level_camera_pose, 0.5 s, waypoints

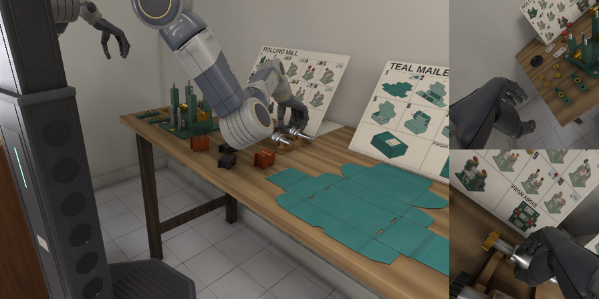R 217 375 1010, 1 100 0, 79 0 61, 34, tips 15 23 124, 21 72 125, 4 72 125, -13 72 122, -28 70 109. L -422 168 1273, 0 100 0, -83 0 -56, 44, tips 15 -17 124, 21 -76 126, 4 -77 126, -13 -77 122, -28 -79 109. Base. Camera 411, 0 41 91, 100 0 0
R554594502501600500579500561034t500500500i500500500m500500500r500500500l500500500 L394542568500600500417500444044t500500500i500500500m500500500r500500500l500500500 B500500500

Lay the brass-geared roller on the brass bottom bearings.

R549581504501600500579500561019t503535487i499481495m500490497r501494499l501498500 L395542568500600500417500444045t500501500m500501500
